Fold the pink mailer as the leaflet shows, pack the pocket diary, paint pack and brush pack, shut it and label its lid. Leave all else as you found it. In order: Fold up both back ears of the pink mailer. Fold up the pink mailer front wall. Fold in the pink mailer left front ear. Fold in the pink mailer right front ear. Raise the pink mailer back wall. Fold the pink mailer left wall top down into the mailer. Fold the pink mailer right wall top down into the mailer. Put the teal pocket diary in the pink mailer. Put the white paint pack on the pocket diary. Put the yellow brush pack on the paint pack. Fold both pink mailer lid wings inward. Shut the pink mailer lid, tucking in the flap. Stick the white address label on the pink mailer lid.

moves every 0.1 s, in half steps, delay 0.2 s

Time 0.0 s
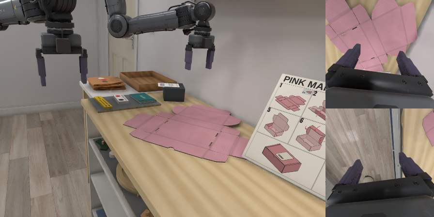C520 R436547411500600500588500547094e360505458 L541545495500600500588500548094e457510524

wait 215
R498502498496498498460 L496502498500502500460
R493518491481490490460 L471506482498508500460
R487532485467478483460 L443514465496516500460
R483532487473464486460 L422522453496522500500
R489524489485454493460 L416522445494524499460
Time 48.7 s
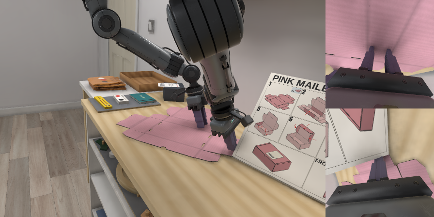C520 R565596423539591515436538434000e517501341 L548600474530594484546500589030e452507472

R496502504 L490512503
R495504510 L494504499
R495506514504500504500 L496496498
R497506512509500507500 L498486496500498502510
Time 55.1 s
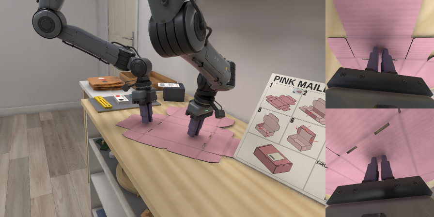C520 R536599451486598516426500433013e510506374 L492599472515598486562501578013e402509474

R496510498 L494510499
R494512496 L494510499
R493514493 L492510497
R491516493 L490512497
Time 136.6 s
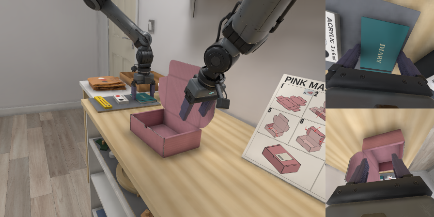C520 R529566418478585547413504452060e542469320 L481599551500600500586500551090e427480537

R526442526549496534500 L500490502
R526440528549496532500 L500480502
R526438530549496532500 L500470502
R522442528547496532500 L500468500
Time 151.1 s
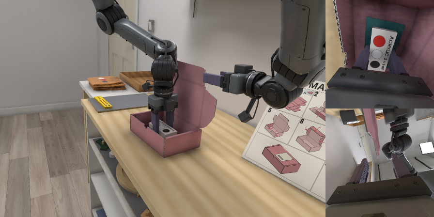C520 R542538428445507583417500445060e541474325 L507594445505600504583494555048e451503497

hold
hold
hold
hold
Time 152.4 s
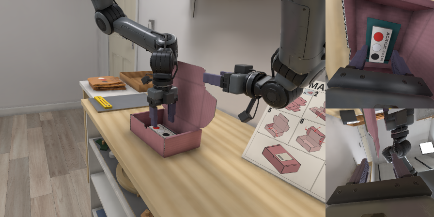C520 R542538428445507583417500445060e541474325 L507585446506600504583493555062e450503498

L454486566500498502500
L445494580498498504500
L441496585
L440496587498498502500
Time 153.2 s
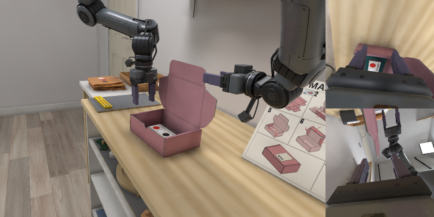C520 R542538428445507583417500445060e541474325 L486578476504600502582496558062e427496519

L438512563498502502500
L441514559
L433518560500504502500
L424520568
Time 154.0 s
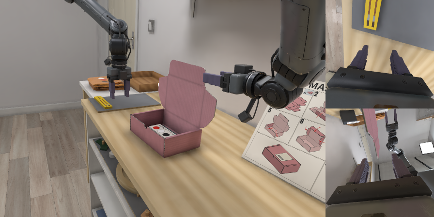C520 R542538428445507583417500445060e541474325 L456584506501600501583499556058e400474537

L430518564500502500500
L437516559500502500500
L448512546498502502500
L461510537
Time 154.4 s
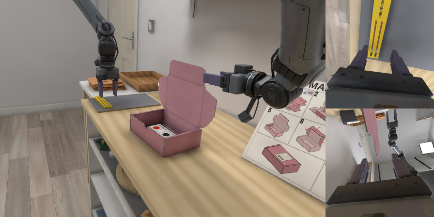C520 R542538428445507583417500445060e541474325 L440588521500600501584499554058e393463540

L476506520500502500500
hold
L500500500
hold
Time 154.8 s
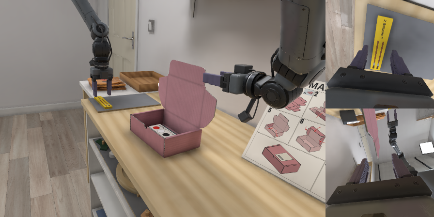C520 R542538428445507583417500445060e541474325 L433590527500600500585500552058e390459542

L502502502
L500514502
L500528502
L498532500
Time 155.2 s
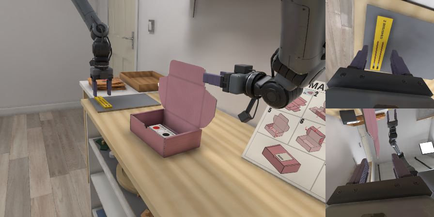C520 R542538428445507583417500445060e541474325 L433591528500600500585500552058e390459541

L500528502500500500468
L500522502
L500516500
L500508498
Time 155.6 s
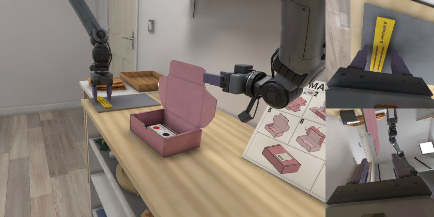C520 R542538428445507583417500445060e541474325 L433597528500600500585500553058e391464539

hold
hold
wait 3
L500494500
L500484500
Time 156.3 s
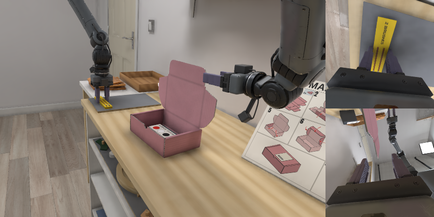C520 R542538428445507583417500445060e541474325 L433599528500600500585500552034e392466539

L500472502
L500466500
L500476500
hold
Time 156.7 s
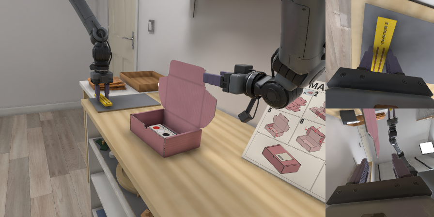C520 R542538428445507583417500445060e541474325 L433594528500600500585500552034e391463540

hold
hold
L518474498
L541450489502498500500
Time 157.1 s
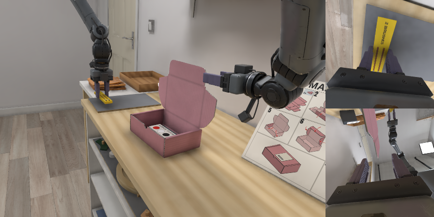C520 R542538428445507583417500445060e541474325 L433592528500600500585500552034e390461541

L562448475502498498500e515492511
L574460456502498496500
L583472445503496494500
L585478439504496494500
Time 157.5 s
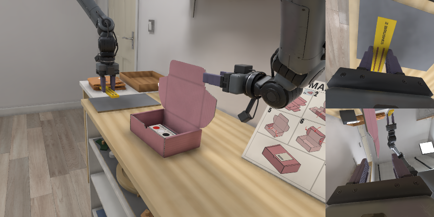C520 R542538428445507583417500445060e541474325 L443583524501600501585498553034e392458543

L580484435504498494500
L574488430502498496500
L560494433
L549498438
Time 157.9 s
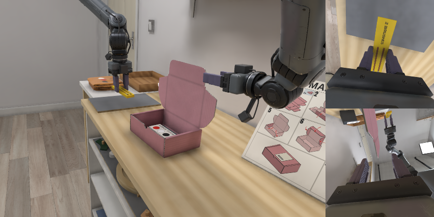C520 R542538428445507583417500445060e541474325 L461578510505600504583494555034e398468540

L548502430
L555502416
L560502409
L562500411
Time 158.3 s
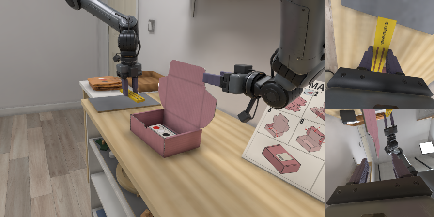C520 R542538428445507583417500445060e541474325 L473578495505600504583493556034e407481534

L560500413
L562500413
L560502411
L560502413
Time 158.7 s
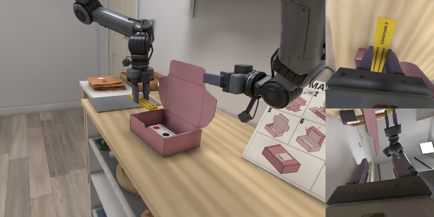C520 R542538428445507583417500445060e541474325 L486578475505600504583493556034e422495521

L553500420
L548502430
L541512441
L534524451
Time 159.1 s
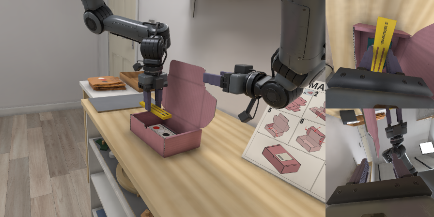C520 R542538428445507583417500445060e541474325 L499578456505600504583493556034e437503505

L523540468
L513550487
L506548499
L502538502
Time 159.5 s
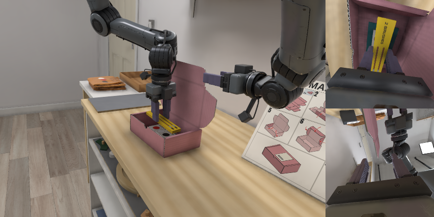C520 R542538428445507583417500445060e541474325 L505585447505600505583494556034e446504497

L500526502
L498516504500500498514
L498512504
hold
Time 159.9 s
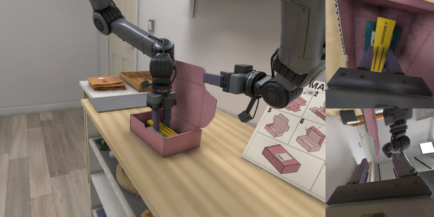C520 R542538428445507583417500445060e541474325 L506592447506600503583494556034e448503499

R500498500
L498510502
hold
hold
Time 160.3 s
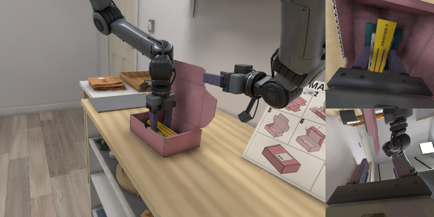C520 R542538428445507583417500445060e541474325 L506594448506600504583493556048e448503499

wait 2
L498476502496500498500
L496452506492500495500e480494526
L491442515483500489500
L484436525475500484500
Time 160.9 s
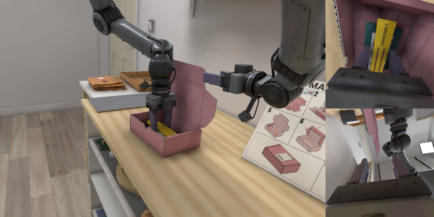C520 R542538428445507583417500445060e541474325 L506591447507600503583493556048e447503500

L472436546473502486500
L465440559473502488500
L462448573477502492500
L459452579478502494500
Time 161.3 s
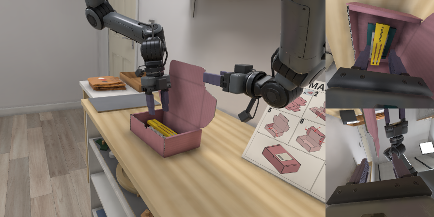C520 R542538428445507583417500445060e541474325 L502578453516598487582494556048e435498515

L461454581476502494500
L467452583479502492500
L481450585483502492500
L497448582485500493500
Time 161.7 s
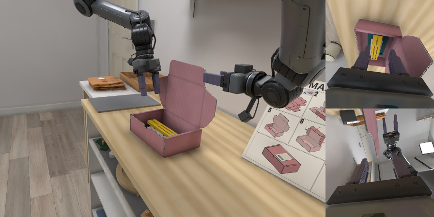C520 R542538428445507583417500445060e541474325 L493567470522593470583499556048e418485532

L518452568489500493500
L534460549492500495500
L544470528496500498500
L545480512
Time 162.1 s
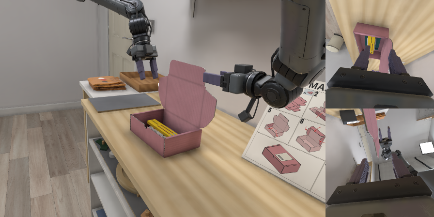C520 R542538428445507583417500445060e541474325 L492555487527588460583500555048e408471541

L528490502
hold
hold
hold
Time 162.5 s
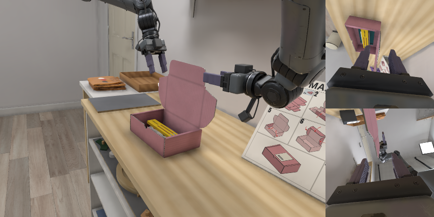C520 R542538428445507583417500445060e541474325 L501551491527587459583500555048e413471542

hold
R488502521500498500500 L503518490500498500500
R474504542500496500500 L506536478500496500500
R470504546 L506540476
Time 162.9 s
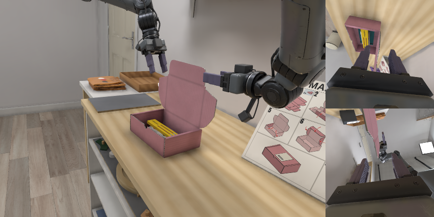C520 R542538428445507583417500445060e541474325 L501551491528587459583500556048e414471542

R473504540 L508536481
R477504532 L507530485
R482502525 L507522489
R491500513 L504512496
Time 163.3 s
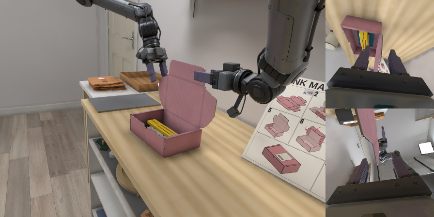C520 R536539438443507582418500443060e541478330 L502559486528587459582500557048e415477539

hold
L500500500
R500500500500500500460 L500500500500498498460
R500500500500500500460 L500500500500500500460
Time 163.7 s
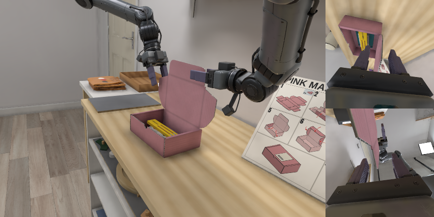C520 R534539440443507582418500443060e540479331 L503562485528587459582500557048e417479537

R500500500500500500460 L498500500500500500460
R502500500500500500460
R500500500500500500460 L500500500500500500462
R500500500500500500471
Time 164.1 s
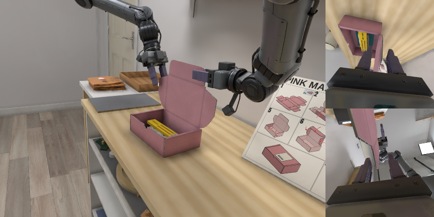C520 R534539440443507582418500443036e540479331 L503562485529587459582500557031e416479537

hold
hold
hold
hold
